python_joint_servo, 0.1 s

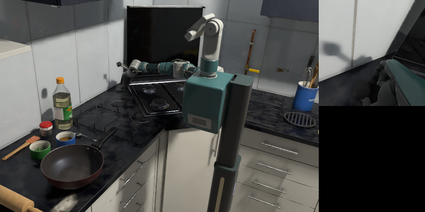R joints 73 44 -78 45 -126 46 -105, 755 -453 932, 30 20 -93, 57 -82 0, 38, tips 15 10 114, 15 83 115, 6 44 75, -10 40 66, -21 39 59. Torso joints 736. Base. Camera -250 1185 1751, 36 -82 -45, -90 -42 6
arm.servo_j([1.271, 0.774, -1.364, 0.778, -2.195, 0.807, -1.835])
arm.gripper.move(0.038)
arm.move_thumb(0.015, 0.010, 0.114)
arm.move_index(0.015, 0.083, 0.115)
arm.move_middle(0.006, 0.044, 0.075)
arm.move_ring(-0.010, 0.040, 0.066)
arm.move_little(-0.021, 0.039, 0.059)
torso.move(0.736)
base.move(0.000, 0.000, 0.000)

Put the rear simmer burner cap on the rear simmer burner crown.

arm.servo_j([1.265, 0.778, -1.367, 0.787, -2.208, 0.792, -1.822])
arm.move_middle(0.006, 0.043, 0.075)
arm.move_ring(-0.010, 0.041, 0.066)
